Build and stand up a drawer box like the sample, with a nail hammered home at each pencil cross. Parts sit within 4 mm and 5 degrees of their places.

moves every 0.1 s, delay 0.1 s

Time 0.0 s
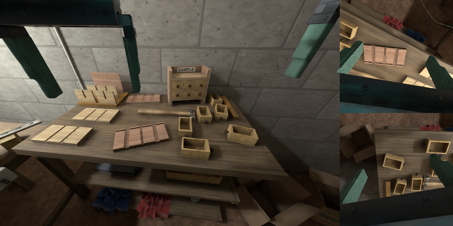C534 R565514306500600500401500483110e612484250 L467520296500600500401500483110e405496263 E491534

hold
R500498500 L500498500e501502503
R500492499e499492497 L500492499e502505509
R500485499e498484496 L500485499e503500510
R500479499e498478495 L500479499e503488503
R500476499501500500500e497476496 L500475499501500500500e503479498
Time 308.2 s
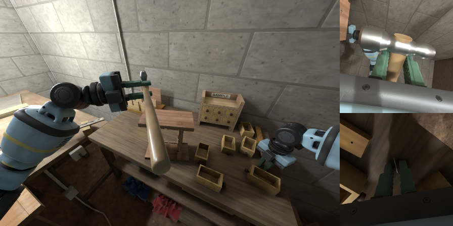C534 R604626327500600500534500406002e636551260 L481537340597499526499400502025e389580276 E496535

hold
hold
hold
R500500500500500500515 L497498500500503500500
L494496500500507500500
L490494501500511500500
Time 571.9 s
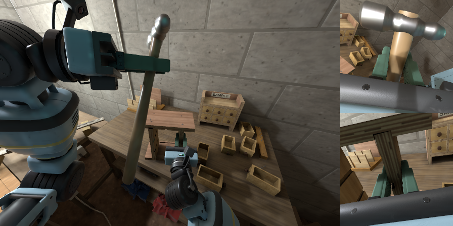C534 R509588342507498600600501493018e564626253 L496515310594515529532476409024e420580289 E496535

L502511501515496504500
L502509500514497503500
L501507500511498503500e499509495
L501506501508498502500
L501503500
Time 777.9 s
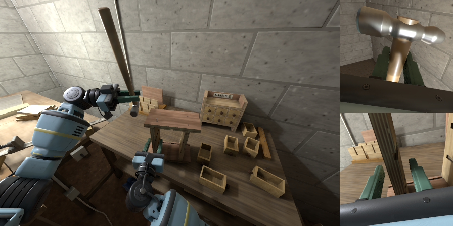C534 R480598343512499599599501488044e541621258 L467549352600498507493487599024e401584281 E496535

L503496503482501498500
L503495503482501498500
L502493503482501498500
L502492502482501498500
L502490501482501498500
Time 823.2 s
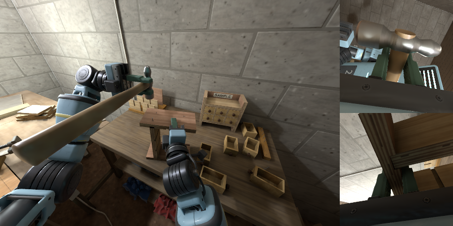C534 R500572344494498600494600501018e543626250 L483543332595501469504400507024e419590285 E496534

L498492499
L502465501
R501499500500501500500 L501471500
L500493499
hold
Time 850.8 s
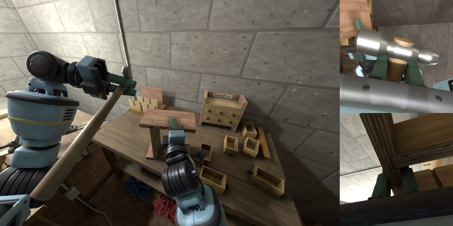C534 R500572344494498600497600502018e545625250 L472535333597524494522407471025e408579286 E496535

L510507503485508496500
L510506503485508496500
L510506503484509496500
L509507503485508496500
L507512503488506497500
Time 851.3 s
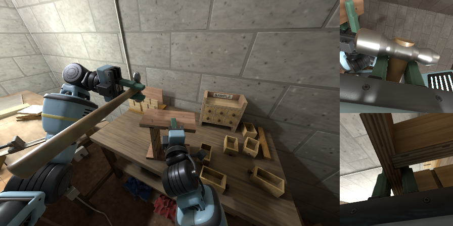C534 R500572344494498600497600502018e545625250 L477539334596512474512401497025e416579289 E496535

L505517502491505498500
L503519501494503499500
L501518501
L500511500
hold
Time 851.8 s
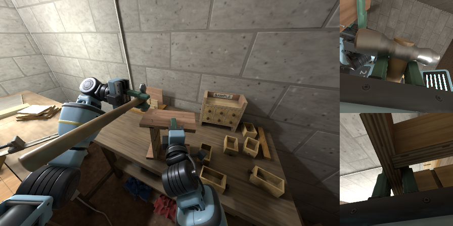C534 R500572344494498600497600502018e545625250 L479548335595507468509401505025e418584287 E496535

hold
hold
R500501501500500500500
R500500501500500502500
R500500501499500502500
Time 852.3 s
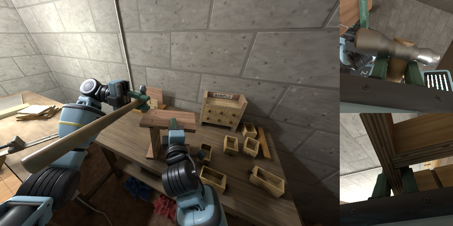C534 R500572344494498600496600501018e544625250 L479548335595507468509401505025e418584287 E496535

R501500500499500502500
hold
hold
R500501501499500500500
R500502501499500499500
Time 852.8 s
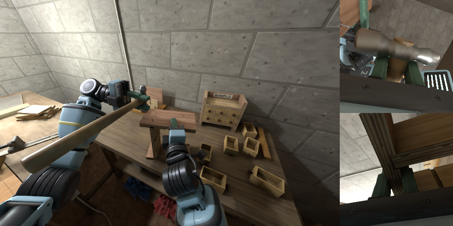C534 R500572344494500600495600500018e544625250 L479548335595507468509401505025e418584287 E496535

R500503501500500498500
R500504500500500497500
hold
hold
R499504501
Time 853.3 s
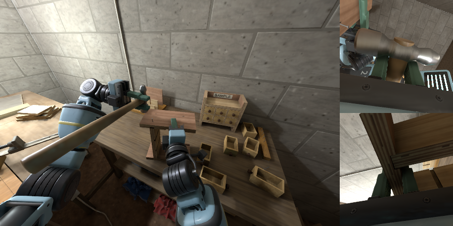C534 R500572344494500600496600500018e544625250 L479548335595507468509401505025e418584287 E496535

hold
R499504501
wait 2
L502466501499500499500
L504448501498500499500
L503510501e499506497
L500596502e495552474
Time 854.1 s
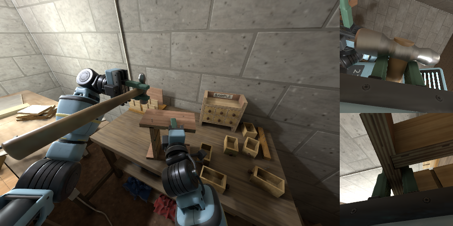C534 R500572344494500600496600500018e544625250 L480536335595506468509401506025e419579290 E496535

L497566502e497537482
L499454500e501476512
L504418500e502452523
L503498498e499498500
L498591502e498549475
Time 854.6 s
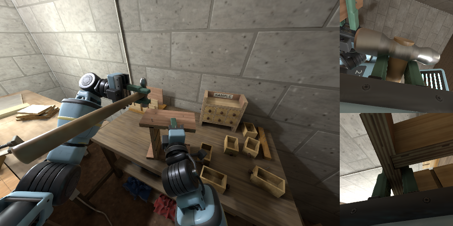C534 R500572344494500600496600500018e544625250 L480538335595507468509401506025e418581289 E496535

L496547503e500527487
L499434500e502465518
L504427499e501459520
L502521499e498511493
L497593502e498550474
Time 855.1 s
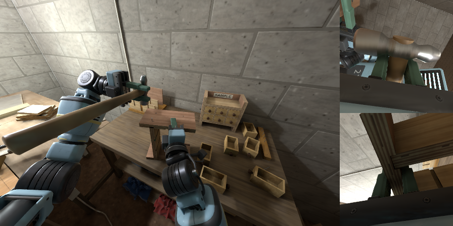C534 R500572344494500600496600500018e544625250 L480540335595507468509401506025e418582288 E496535

L496525502e500515493
L501420500500500501500e502455522
L504441500e501467516
L501545499e498524487
L497593503e498551475
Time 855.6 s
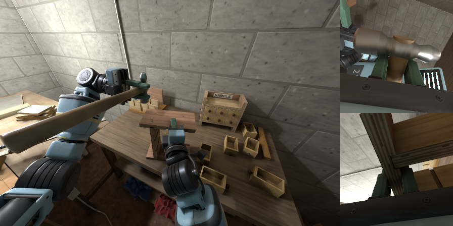C534 R500572344494499600496600500018e544625251 L480542335595507469509401506025e418585287 E496535

L497522501e500513494
L502464500e500479511
L503465500
hold
hold
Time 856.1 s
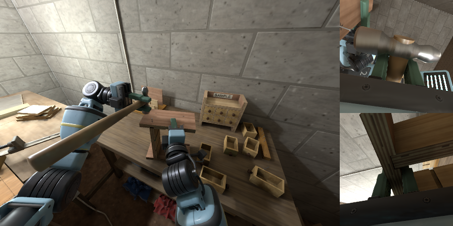C534 R500572344494499600496600500018e544625250 L480549335595506468509401507025e418585287 E496535

hold
hold
L501465499499500498500
L500446497498500496500
L499508498499500497500
